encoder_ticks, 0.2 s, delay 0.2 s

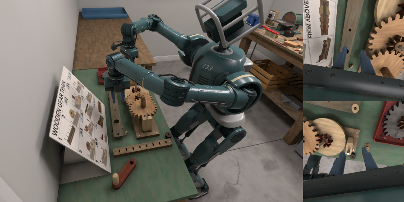R joints 115 53 -99 107 -72 96 -150, 426 -235 161, 0 1 -100, 39 -92 -1, 41. L joints 105 6 -99 67 -74 90 -31, 520 -6 118, 0 0 -100, -100 1 0, 32. Torso joints 309. Base. Camera 569 712 694, -22 -74 -63, -97 25 4
3362,2649,921,3262,1231,3145,346,41,3243,2116,925,2806,1210,3067,1690,32,309,0,0,2048

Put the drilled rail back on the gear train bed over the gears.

3269,2538,875,3072,1172,3058,319,41,3243,2117,924,2806,1210,3066,1690,32,310,0,0,2048
